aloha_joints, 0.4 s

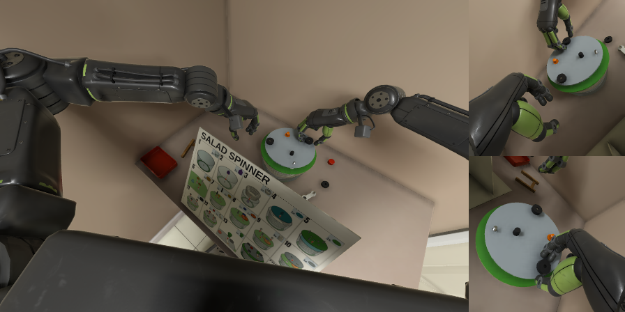R joints 82 53 -91 93 106 -52 -37, 505 -192 141, -1 -1 -100, 37 93 -1, 32, tips 15 23 124, 24 70 125, 6 70 125, -10 41 66, -21 39 60. L joints 96 39 -99 115 69 -51 38, 452 36 196, 1 0 -100, -67 74 -1, 34, tips 15 -23 124, 23 -71 125, 6 -71 125, -10 -40 66, -21 -39 60. Torso joints 447. Base. Head 9 56. Camera 94 10 604, 55 8 -83, 15 -99 0
[1.668, 0.673, -1.734, 2.013, 1.203, -0.895, 0.658, 0.35, 0.015, -0.023, 0.124, 0.023, -0.071, 0.125, 0.006, -0.071, 0.125, -0.010, -0.040, 0.066, -0.021, -0.039, 0.060, 1.437, 0.932, -1.594, 1.619, 1.853, -0.905, -0.647, 0.33, 0.015, 0.023, 0.124, 0.024, 0.070, 0.125, 0.006, 0.070, 0.125, -0.010, 0.041, 0.066, -0.021, 0.039, 0.060, 0.447, 0.000, 0.000, 0.000, 0.150, 0.978]

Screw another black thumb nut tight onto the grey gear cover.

[1.668, 0.674, -1.734, 2.014, 1.203, -0.896, 0.659, 0.35, 0.016, -0.023, 0.124, 0.023, -0.071, 0.125, 0.006, -0.071, 0.125, -0.010, -0.040, 0.066, -0.021, -0.039, 0.060, 1.385, 0.727, -1.475, 1.259, 2.086, -1.385, -1.431, 0.33, 0.015, 0.023, 0.125, 0.024, 0.071, 0.125, 0.006, 0.071, 0.125, -0.010, 0.041, 0.066, -0.021, 0.039, 0.059, 0.447, 0.000, 0.000, 0.000, 0.150, 0.978]
